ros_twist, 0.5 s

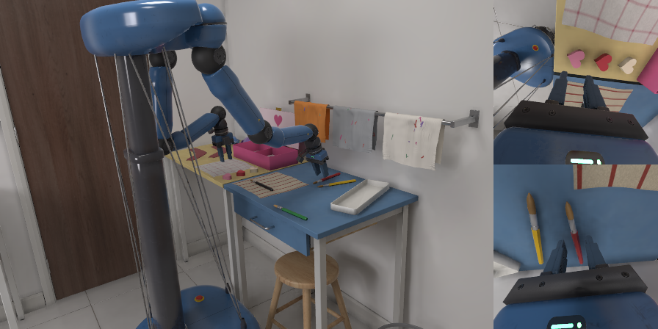R 670 -84 831, 34 5 -94, -13 99 0, 37. L 349 252 902, 9 -1 -100, 100 0 9, 33. Base. Camera -519 -1444 1431, 48 83 -29, 85 -52 -7

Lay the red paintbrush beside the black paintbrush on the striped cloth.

right_twist: {linear: {x: 0.008, y: 0.003, z: -0.009}, angular: {x: 0.00, y: 0.00, z: 0.00}}
right_gripper: {position: 0.037}
left_twist: {linear: {x: 0.000, y: 0.000, z: 0.000}, angular: {x: 0.00, y: 0.00, z: 0.00}}
left_gripper: {position: 0.033}
cmd_vel: {linear: {x: 0.000, y: 0.000}, angular: {z: 0.000}}
